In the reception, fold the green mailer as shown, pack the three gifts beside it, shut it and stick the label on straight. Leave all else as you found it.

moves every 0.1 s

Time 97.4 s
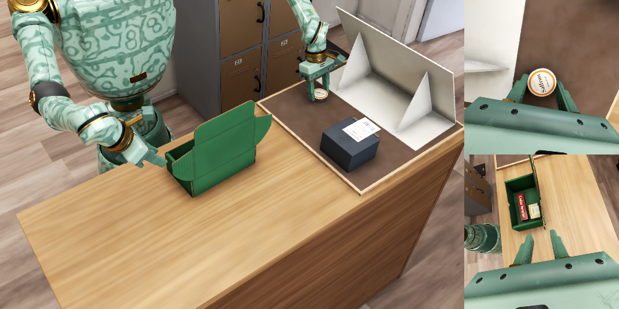C546 R455714449547582533558499419033e386696482 L568757561515597480420500439053e533690639

L500499500500500499495
hold
hold
hold
hold
L499488501
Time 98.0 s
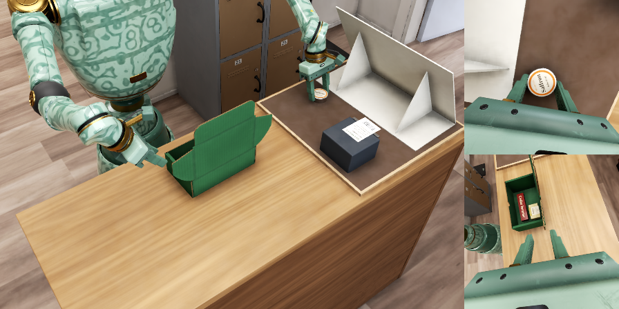C546 R455714449547582533558499419033e386696482 L568757561516597480420501439052e533690639

L499474500
L498460498
L492454494
L477461481500500501500
L462474468e505492478
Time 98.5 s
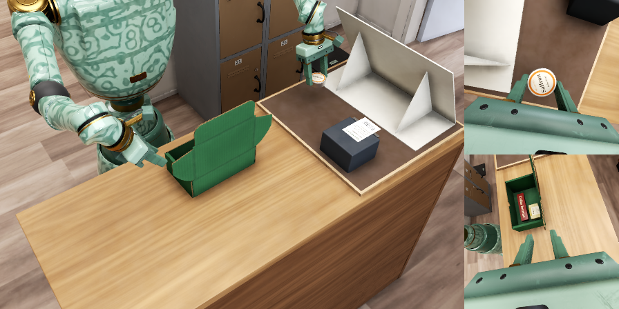C546 R455714449547582533558499419033e386696482 L561737555516597480420500439052e533684638

L452487459e505497469
L448493455
L446496454
L446497455
L447497454499500500500
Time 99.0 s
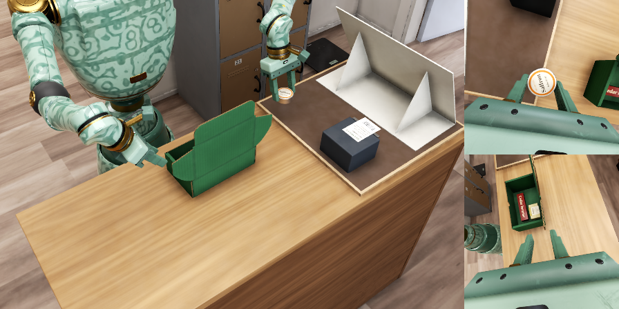C546 R455714449547582533558499419033e386696482 L536734534516597480420501439052e535684617

L449497454
L453499455
L457500455
L461500454
L464501453
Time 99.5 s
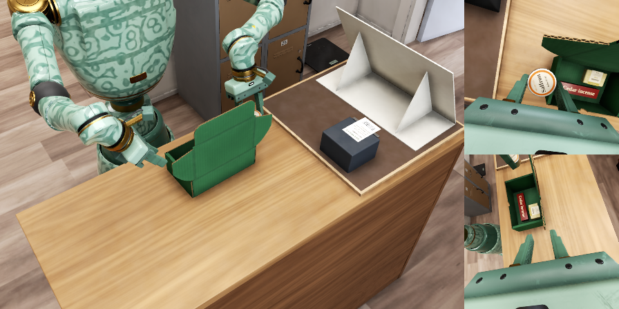C546 R455714449547582533558499419033e386696482 L510734506516597480421501439052e527684588

L465502454
L467503456
L476508468
L486513482
L495510493
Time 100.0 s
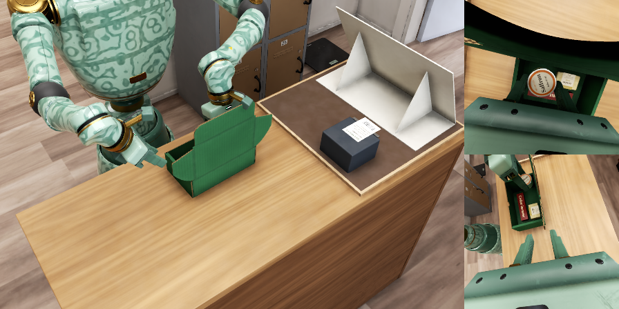C546 R455714449547582533558499419033e386696482 L496739488516597480420501439052e512686569

hold
hold
hold
L500508500500501500500
L500518499
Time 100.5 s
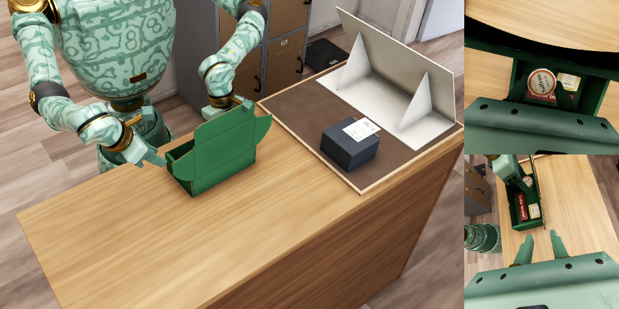C546 R455714449547582533558499419033e386696482 L497741488516597480420501440052e512688568

L500527500500501500500
L500532500
L500533501
L500529501
L500521501
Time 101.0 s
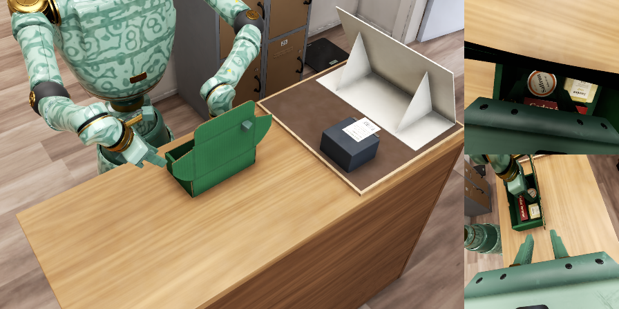C546 R455714449547582533558499419033e386696482 L497758488516597480420501440052e509697569

L500513501500500500510
L499505501500500500508
hold
hold
L500499500
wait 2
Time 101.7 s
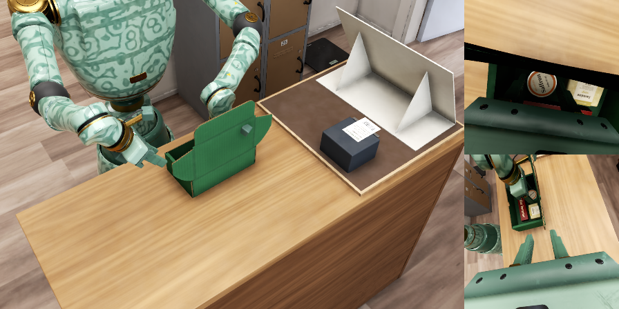C546 R455714449547582533558499419033e386696482 L497760488516597480420501440060e509699569

L500487500
L500473500
L500458501499501500500
L501448503499503500500
L506450509497512501500
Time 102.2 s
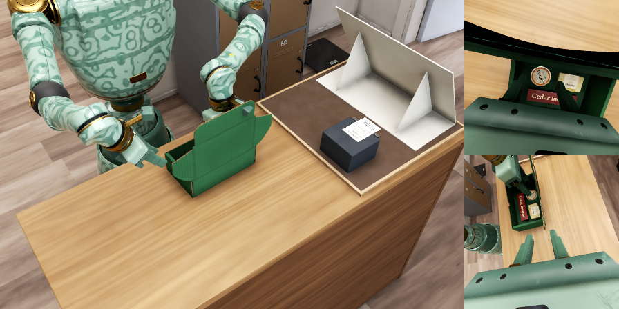C546 R455714449547582533558499419033e386696482 L497741489514596477417499444060e512690569

L512460515495522501494
L517471520493529501500
L518479522493531501494
L517482522493532501500
L516483522493532501494
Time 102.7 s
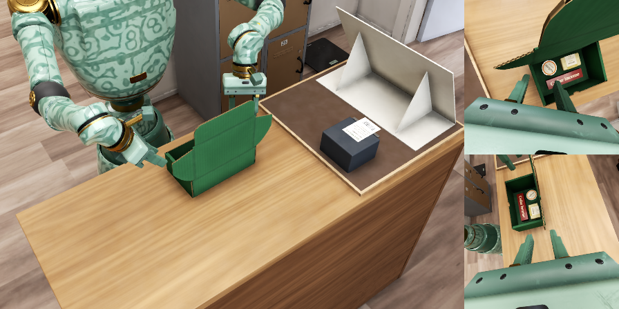C546 R455714449547582533558499419033e386696482 L506727499496592462400494496042e526689588

L517484520492531501500
L519485518493531501495
L522485513493532501500
L525486506493532501496
L528488498493532501500
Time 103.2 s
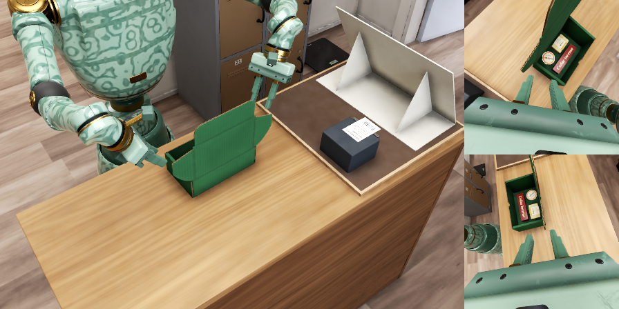C546 R455714449547582533558499419033e386696482 L518719506469586460416495553034e530691599

L531489491493531501500
L529492487493526501500
L524494488495520500500
L513496494497512499500
hold
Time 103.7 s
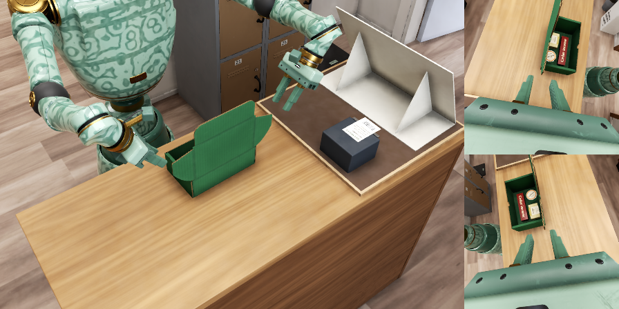C546 R455714449547582533558499419033e386696482 L530716501453582466441500581034e524686585

hold
L500500500
hold
hold
R505507502501502501500 L494507498501499501500
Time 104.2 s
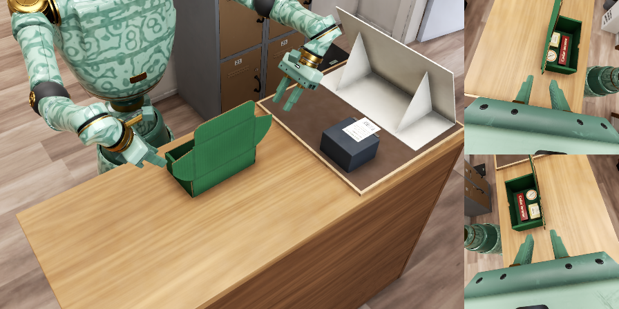C546 R455714449547582533558500418033e386696482 L529716501454582466441500580034e524686584

R510515505501505502500 L490514496501498501500
R512520506501505502500 L488519494501497501500
R512519506501504501496 L488520494501498501496
R512519507 L488519494
R510518507500501500493 L489518493500499500493
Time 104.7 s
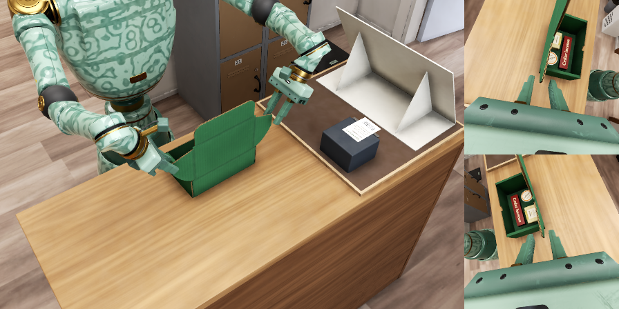C546 R462725452547582532552502415022e389701485 L523726497454582466438498579022e523692584

R509516507 L490516493
R508512506 L491513495500500500500
R504508504 L495507498
hold
hold
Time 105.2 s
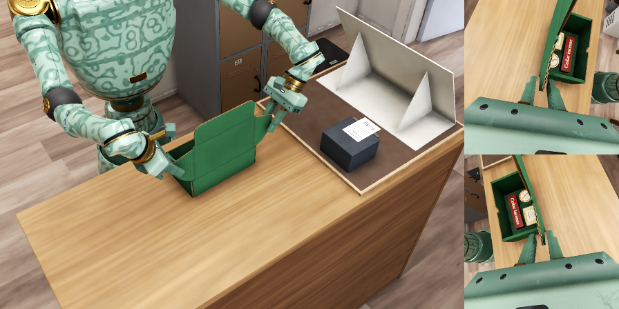C546 R465730454547582531552502415022e390704487 L520731495454582466438498578023e521695582

R500499500500500500477 L500499500500500500478
R500499500
hold
hold
hold
hold
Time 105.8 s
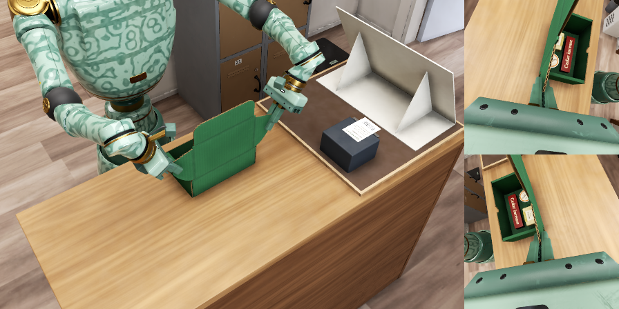C546 R465730454547582531552503415002e391704487 L520731495454582466438498578002e521695582

R498499503499507499500 L497500503499491499500
R496499506498514498500 L494500506498482498500
R495500510497519497500 L491500509496477497500
R495500511497521496500e477533511 L490500510496473497500
R495500512497524496500e480532515 L488500508495471498500
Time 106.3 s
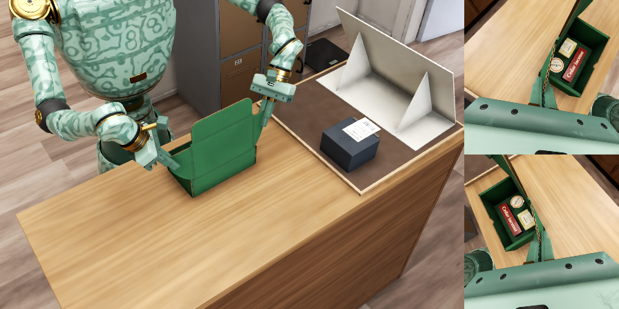C546 R463730458558581511524496403002e381717490 L517731499475581447413504549002e527700598

R496501512498526496500 L487501507495471499500
R497502513499528495500 L487501506495471499500
R499502513499529495500 L487501505495472500500
R500502512499529495500 L487501502495471500500
R502502512500528495500e506520522 L488501500494471501500
